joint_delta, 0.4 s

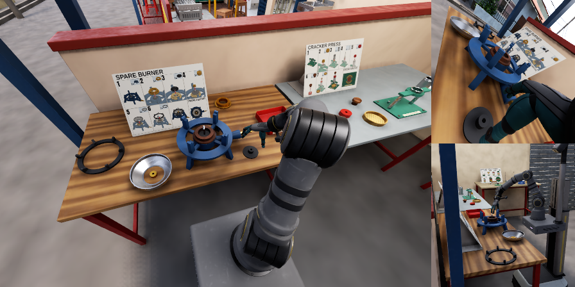R joints 37 18 -3 109 48 60 -106, 424 -149 907, -2 9 -100, 77 64 4, 81, tips 12 -10 103, 18 89 104, 3 90 105. Torso joints 489. Base. Camera 13 138 1457, 62 -17 -77, -27 -96 0

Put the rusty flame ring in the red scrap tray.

R490432487505537524729500t500500500i500500500m500500500
